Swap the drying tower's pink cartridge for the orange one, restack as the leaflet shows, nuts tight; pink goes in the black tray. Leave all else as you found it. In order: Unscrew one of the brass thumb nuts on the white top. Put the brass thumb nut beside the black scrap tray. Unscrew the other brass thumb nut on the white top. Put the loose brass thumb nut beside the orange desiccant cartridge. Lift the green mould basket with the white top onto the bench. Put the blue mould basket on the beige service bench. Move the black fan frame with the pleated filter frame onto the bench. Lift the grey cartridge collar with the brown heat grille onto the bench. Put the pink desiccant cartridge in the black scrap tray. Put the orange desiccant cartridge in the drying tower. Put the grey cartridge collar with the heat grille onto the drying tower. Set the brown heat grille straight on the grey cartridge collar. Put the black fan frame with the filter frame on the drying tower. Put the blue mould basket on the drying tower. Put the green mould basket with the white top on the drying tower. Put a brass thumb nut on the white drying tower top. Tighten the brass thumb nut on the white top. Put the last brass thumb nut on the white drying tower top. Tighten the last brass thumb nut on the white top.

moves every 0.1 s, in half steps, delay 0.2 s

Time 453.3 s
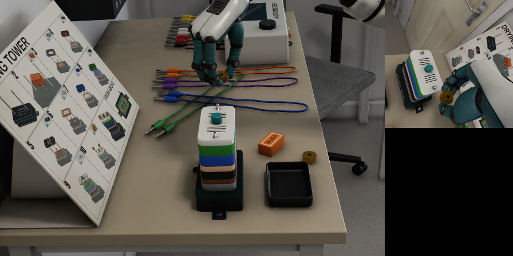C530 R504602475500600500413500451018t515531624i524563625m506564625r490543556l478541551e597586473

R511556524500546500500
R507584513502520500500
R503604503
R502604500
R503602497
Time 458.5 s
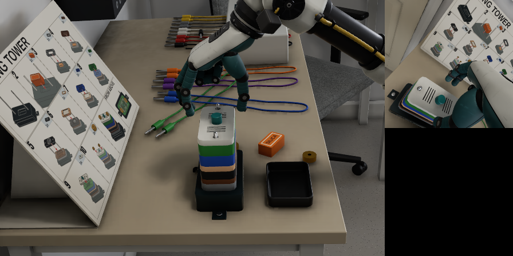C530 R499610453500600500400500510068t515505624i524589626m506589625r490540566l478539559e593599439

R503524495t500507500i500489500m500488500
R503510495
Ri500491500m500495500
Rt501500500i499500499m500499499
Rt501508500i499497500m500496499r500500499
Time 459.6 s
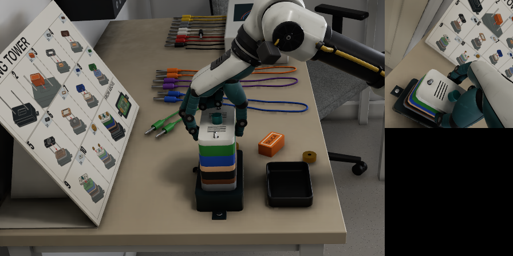C530 R499618453500600500400500509053t515512625i524580625m507580625r490540563l479540557e595601439

hold
Rm500488497r500501497l500501498
R502492500
R502474500l500501498
R502450498r499501498l500501498
R502428498
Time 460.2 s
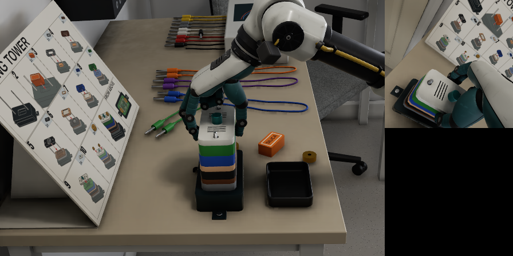C530 R499618453500600500400500509052t515512624i524580626m506580626r490541558l479541553e595600439

R500420502
R490428521500506500500r500502499
R477444544500512500500
R462466572500520500500
R454486590500526500500
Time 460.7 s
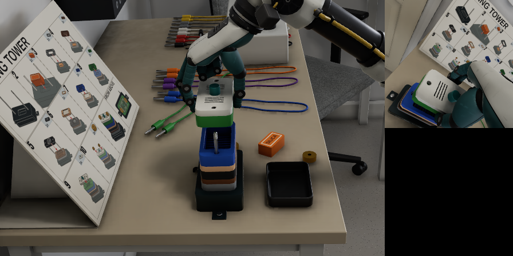C530 R498604454500600500401500511052t515512625i524579626m506579625r490542556l478542551e589596440

R450498601500530500500
R450504601500530500500
R457530587502526502500
R466562569502520502500
R476592550502514502500
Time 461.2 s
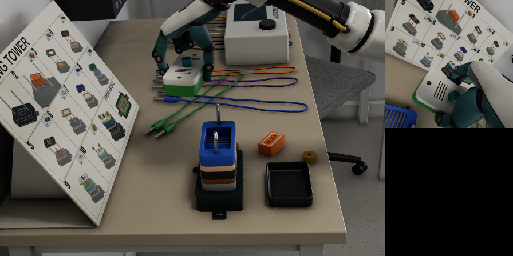C530 R487601476501600499405501531052t515512625i524579626m506579625r490543556l478542551e580584450

R483602534500512502500
R490604519
R494596509
R498590502502500502500t500521497i500490499
R502582498
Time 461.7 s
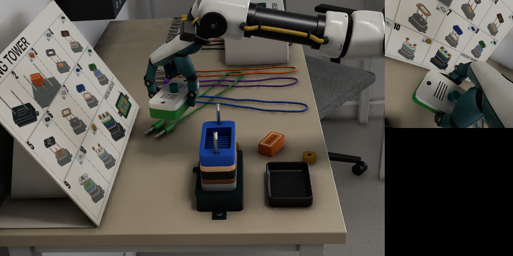C530 R480624489501600499410501543052t515512625i524579626m506579625r490543556l478542551e577580451

R503562495
R503542495
R503526497
R503522497
R503512497
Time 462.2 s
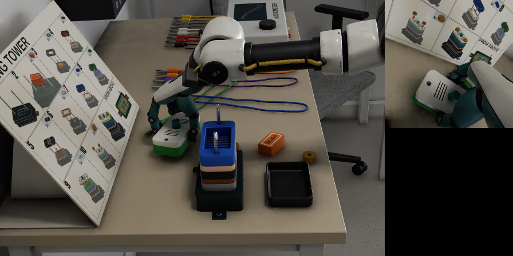C530 R480641489500600500410501543052t514512624i524579626m507580625r490543556l478542551e574578449

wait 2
Rt501516498i499492499m499492498
Rt500505500i500497500m500497500
Rt500499500i500501500m500501500
Rt500497500i500503500m500503500
Rt500496500i500505500m500505500
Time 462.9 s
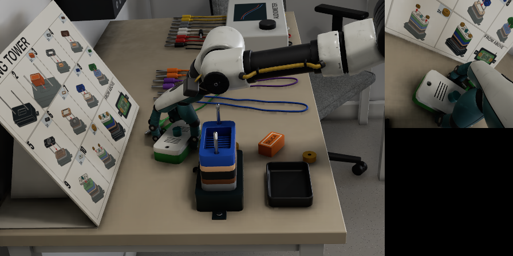C530 R480644489500600500410500543054t514511624i524579626m506580626r490543556l478542551e573577448

Rt501493500i500509500m500509500r500498504l501498502
Rt501496500i500507500m500506500r500499503l500499503
Rr500498507l500498506
Rr500499504
Rl500500503
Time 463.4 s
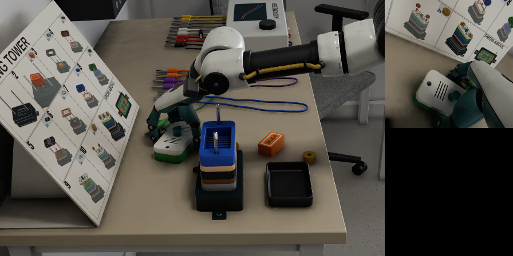C530 R480644489500600500410500543069t515504625i524589626m506589626r490542560l478540555e574577448

R503490497r500500502l501500502
R504472499t500501500
R504448499i499500500r500500502
R504424499r500500502l500500501
R503410495
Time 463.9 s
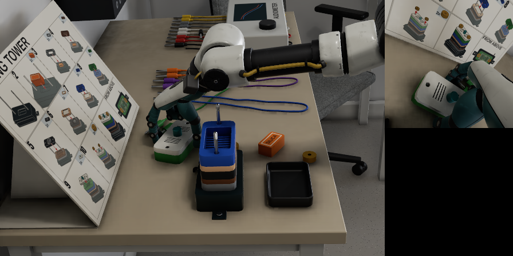C530 R480640490500600500410500543069t515505624i524589626m506589626r490541564l479539559e575579449

R505402493r500499501
R506400489500498500500
R512396479500494500500
R518394470500492500500
R527402453502488500500
